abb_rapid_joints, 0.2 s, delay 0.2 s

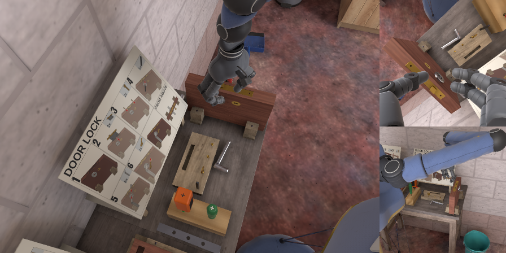R joints 118 49 -119 129 -73 10 102, 591 -259 1058, -1 2 -100, 43 90 1, 45, tips 0 -41 168, 15 27 160, -15 27 160. Torso joints 761. Base. Camera 355 164 1769, 32 -34 -89, -79 -62 -5
MoveAbsJ [117.7,49.4,-118.8,129.2,-72.6,9.7,102.0], vmax, fine, tool0;
g_MoveTo 45.3;
Set_thumb [0.0,-40.7,167.7];
Set_index [15.2,27.2,160.4];
Set_middle [-15.2,26.9,160.3];
Set_torso [761.2];
Set_base [0.0,0.0,0.0];

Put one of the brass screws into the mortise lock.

MoveAbsJ [116.9,47.7,-118.6,129.9,-72.3,8.4,114.1], vmax, fine, tool0;
g_MoveTo 22.5;
Set_thumb [0.0,-27.5,159.0];
Set_index [15.2,16.9,160.1];
Set_middle [-15.2,16.9,160.2];
